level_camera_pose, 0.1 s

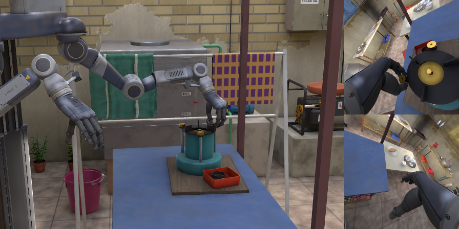R -253 403 1226, 0 100 0, 88 0 -48, 96, tips 15 -12 123, 21 106 124, 4 106 125, -13 107 122, -28 104 102. L 181 535 1860, 0 100 1, -67 -1 74, 17, tips 16 -29 124, 24 -60 125, 6 -62 125, -9 -41 58, -21 -40 53. Base. Camera 735, 0 26 97, 100 1 0
R437601556500600500588500452096t500500500i500500500m500500500r500500500l500500500 L545634715500600501433499574017t500500500i500500500m500500500r500500500l500500500 B500500500

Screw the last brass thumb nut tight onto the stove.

L545634715500600500440500580015r500501501l500501501
